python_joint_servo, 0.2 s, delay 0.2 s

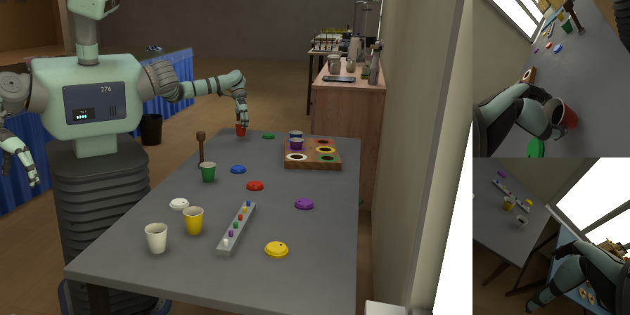R joints 56 72 -22 115 107 -91 43, 511 -236 214, 0 0 -100, 82 57 0, 81, tips 13 -10 103, 18 89 104, 3 90 105. L joints -51 26 80 85 141 -115 -42, -74 628 71, 0 0 -100, -100 9 0, 40, tips 13 -13 104, 20 -66 105, 5 -65 105. Torso joints 187. Base. Camera 1475 -204 575, -83 43 -35, 46 89 0
right.servo_j([0.980, 1.260, -0.390, 2.013, 1.868, -1.589, 0.749])
right.gripper.move(0.081)
right.move_thumb(0.013, -0.010, 0.103)
right.move_index(0.018, 0.089, 0.104)
right.move_middle(0.003, 0.090, 0.105)
left.servo_j([-0.898, 0.452, 1.388, 1.475, 2.456, -1.998, -0.738])
left.gripper.move(0.040)
left.move_thumb(0.013, -0.013, 0.104)
left.move_index(0.020, -0.066, 0.105)
left.move_middle(0.005, -0.065, 0.105)
torso.move(0.187)
base.move(0.000, 0.000, 0.000)

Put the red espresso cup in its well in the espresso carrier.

right.servo_j([0.980, 1.259, -0.390, 2.012, 1.867, -1.590, 0.750])
left.servo_j([-0.927, 0.533, 1.507, 1.501, 2.540, -2.088, -0.520])
left.gripper.move(0.025)
left.move_thumb(0.014, -0.025, 0.102)
left.move_index(0.019, -0.060, 0.104)
left.move_middle(0.006, -0.060, 0.104)
